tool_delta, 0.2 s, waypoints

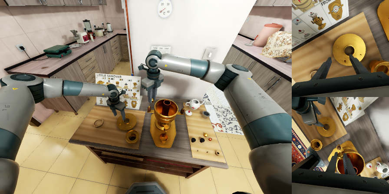R 39 442 451, 1 100 0, 74 0 68, 23. L -206 644 464, 0 100 0, 88 0 -47, 74. Camera 1516, 0 68 73, 100 0 0

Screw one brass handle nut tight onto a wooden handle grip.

R523488529500501488477 L500500500
